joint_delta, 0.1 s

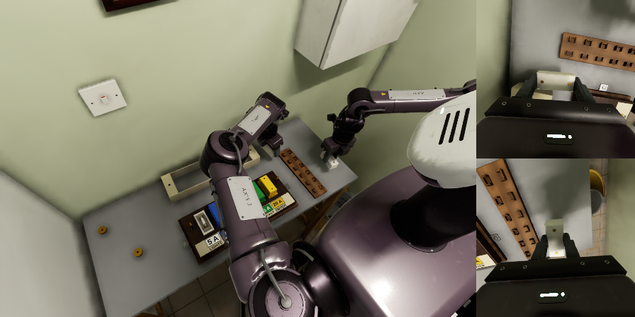R joints 101 72 -118 120 -73 -6 -34, 374 -312 934, 0 0 -100, -16 -99 0, 31. L joints 91 -9 -111 56 -58 16 -104, 536 -138 932, 3 -24 -97, -100 -10 -1, 71. Torso joints 790. Base. Camera 83 298 1734, 48 -30 -82, -51 -86 2

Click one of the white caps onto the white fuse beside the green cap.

R501430525521486517579490 L530555513570478499501490 T503 B500500500
